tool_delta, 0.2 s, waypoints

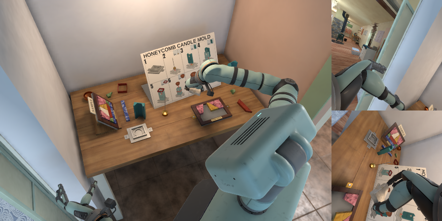R 137 879 805, 29 90 32, -94 22 25, 34, tips 13 7 105, 12 69 105, 5 38 53. L -265 749 294, -21 28 94, 98 12 19, 81, tips 13 10 103, 18 -89 104, 3 -89 105. Base. Camera 1077, 0 79 61, 100 0 0

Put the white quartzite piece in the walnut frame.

R494480508509505525485t501514499i501487498m500500500 L500500500500500500500 B500500500
